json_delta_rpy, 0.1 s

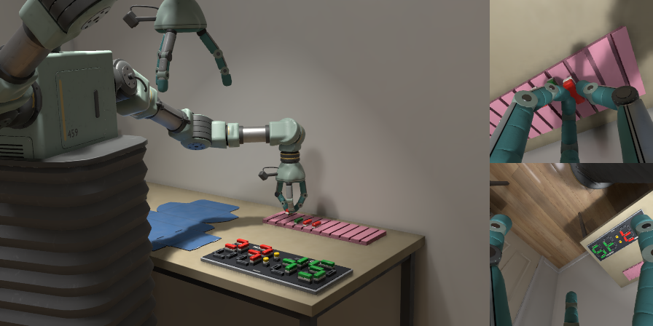R 383 -65 506, 0 0 -100, 0 100 0, 142, tips 0 -82 147, 71 41 147, -71 41 147. L 376 647 55, 0 0 -100, -94 35 0, 5, tips 0 14 145, 4 -7 143, -5 -7 143. Base. Camera 898 -1109 590, -35 91 -21, 94 35 -3

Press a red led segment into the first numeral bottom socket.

{"left": {"position": {"x": -2.7, "y": -10.9, "z": 5.9}, "rotation": {"roll": 0.0, "pitch": 0.0, "yaw": -3.0}, "grip": 0.30}}
